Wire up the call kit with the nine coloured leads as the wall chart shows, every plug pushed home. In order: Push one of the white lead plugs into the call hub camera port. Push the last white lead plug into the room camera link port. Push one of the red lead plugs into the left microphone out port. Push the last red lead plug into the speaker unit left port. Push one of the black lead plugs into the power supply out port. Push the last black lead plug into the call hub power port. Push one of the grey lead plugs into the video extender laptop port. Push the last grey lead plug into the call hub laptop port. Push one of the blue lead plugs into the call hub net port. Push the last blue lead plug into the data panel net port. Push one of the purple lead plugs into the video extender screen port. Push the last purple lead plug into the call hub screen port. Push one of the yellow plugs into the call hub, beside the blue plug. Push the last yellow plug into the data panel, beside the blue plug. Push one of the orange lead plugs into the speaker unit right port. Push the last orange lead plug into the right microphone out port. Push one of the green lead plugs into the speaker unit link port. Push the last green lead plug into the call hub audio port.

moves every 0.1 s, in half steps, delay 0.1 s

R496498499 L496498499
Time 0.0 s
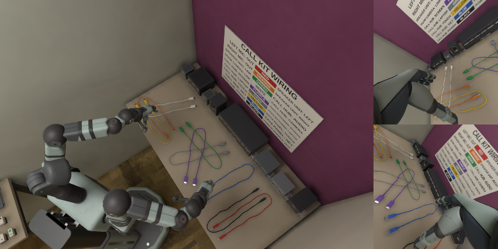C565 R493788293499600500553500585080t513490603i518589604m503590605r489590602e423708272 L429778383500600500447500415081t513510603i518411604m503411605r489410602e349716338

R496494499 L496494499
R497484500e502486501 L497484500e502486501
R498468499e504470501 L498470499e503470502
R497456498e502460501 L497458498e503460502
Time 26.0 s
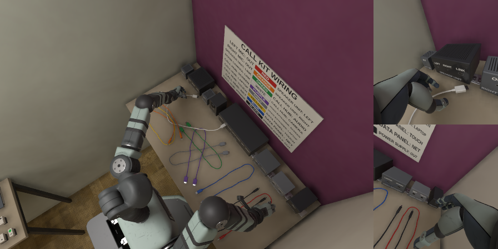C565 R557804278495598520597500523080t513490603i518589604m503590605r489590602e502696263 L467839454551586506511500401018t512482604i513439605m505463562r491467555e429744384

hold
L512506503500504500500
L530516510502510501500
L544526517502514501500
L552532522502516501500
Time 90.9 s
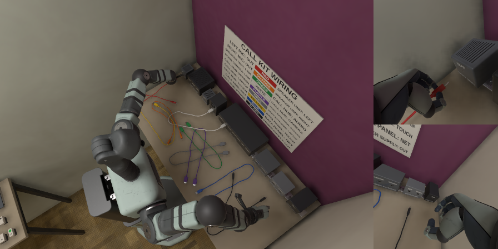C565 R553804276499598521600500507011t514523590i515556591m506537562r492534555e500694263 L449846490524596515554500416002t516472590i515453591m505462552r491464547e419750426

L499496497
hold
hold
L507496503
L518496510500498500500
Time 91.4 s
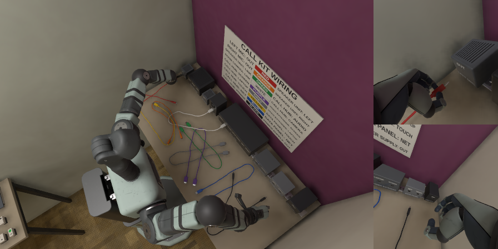C565 R553804276499598521600500507011t514523590i515556591m506537562r492534555e500694263 L449846490524596515554500416002t516472590i515453591m505462552r491464547e419750426

L526498516
L530498517499498502500
L524498515
L518496510
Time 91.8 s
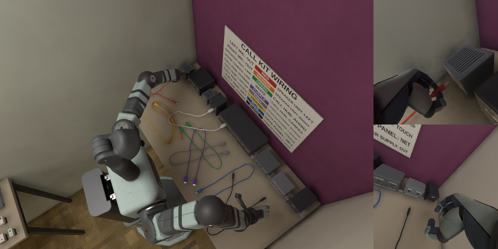C565 R553804276499598521600500507011t514523590i515556591m506537562r492534555e500694263 L455846494523596514555500417002t516472590i515453591m505462552r491464547e426753424

L511496505
L509496504
L506496502
L504496500
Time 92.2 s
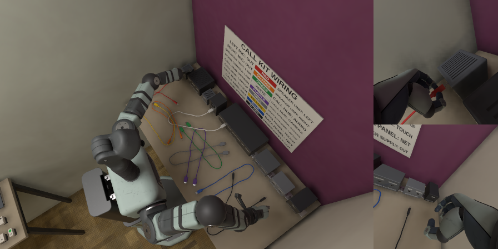C565 R553804276499598521600500507011t514523590i515556591m506537562r492534555e500694263 L457846496522596514555500417002t515472590i515453591m505462552r491464547e430756423

Lt502491496i502508495
Lt502489495i502510494
Lt502488494i502511493
Lt502486493i502512492
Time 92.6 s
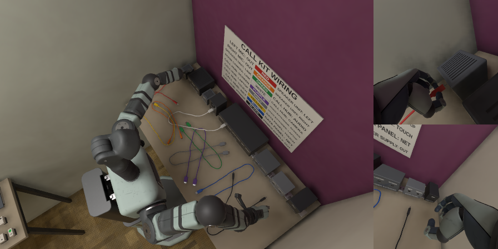C565 R553804276499598521600500507011t514523590i515556591m506537562r492534555e500694263 L457846496522596515555500417002t515472590i517453591m505462552r491464547e431756423

Lt502485493i501514491
L503496497t503484491i503515490
L507496499t503483491
L511496500
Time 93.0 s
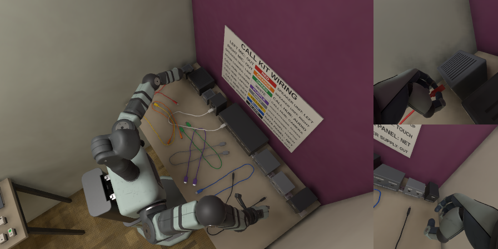C565 R553804276499598521600500507011t514523590i515556591m506537562r492534555e500694263 L457846496522596515555500417001t515471590i516453591m505462552r491464547e431756423

L513496501
L515496500
L515496500
L519494502
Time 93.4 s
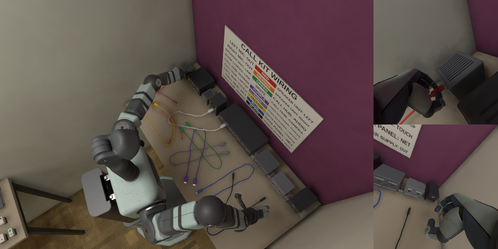C565 R553804276499598521600500507011t514523590i515556591m506537562r492534555e500694263 L458846496522596514556500417001t514471590i516453591m505462552r491464547e433758422

L521494502
L523494501
L527494503
L529494504
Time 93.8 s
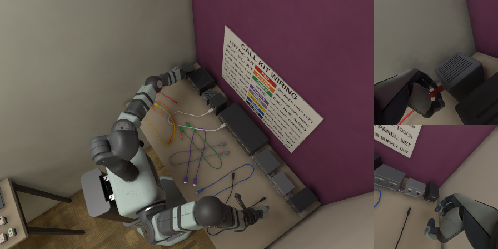C565 R553804276499598521600500507011t514523590i515556591m506537562r492534555e500695263 L459846497522597515556500417001t513471590i515453591m505462552r491464547e434759421

L529494504
L528494501t505484491
hold
hold
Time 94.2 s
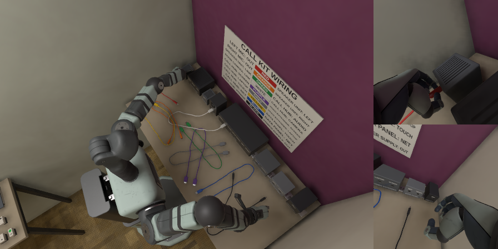C565 R553804276499598521600500507011t514523590i515556591m506537562r492534555e500695264 L460846497522597515556500417000t511470589i515453591m505462552r491464547e436761420

L520494498501502498500
hold
hold
L516494498500502500500t503492496i502509495
